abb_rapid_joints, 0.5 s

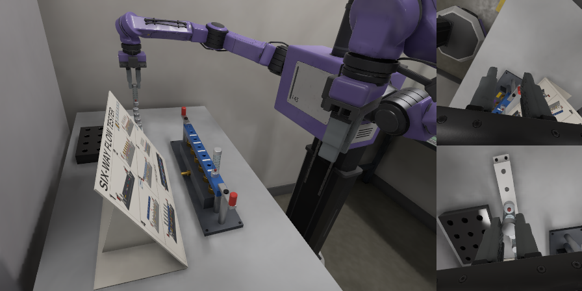R joints 106 46 73 54 -41 -114 -41, 619 -427 193, 0 0 -100, -100 8 0, 21. L joints 158 69 50 112 -11 -134 17, 398 330 327, 0 0 -100, 95 31 0, 36. Torso joints 760. Base. Camera 749 561 534, -40 -75 -53, -90 42 10
T_ROB_R: MoveAbsJ [106.4,46.3,73.4,54.3,-41.1,-113.5,-41.4], vmax, fine, tool0;
T_ROB_R: g_MoveTo 20.5;
T_ROB_L: MoveAbsJ [157.7,69.5,50.3,112.2,-11.4,-134.3,16.7], vmax, fine, tool0;
T_ROB_L: g_MoveTo 35.7;
Set_torso [759.5];
Set_base [0.0,0.0,0.0];

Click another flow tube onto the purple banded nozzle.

T_ROB_R: MoveAbsJ [113.6,45.4,71.5,76.4,-36.5,-113.8,-19.3], vmax, fine, tool0;
T_ROB_R: g_MoveTo 0.5;
T_ROB_L: MoveAbsJ [157.8,69.5,50.3,112.2,-11.3,-134.3,16.7], vmax, fine, tool0;
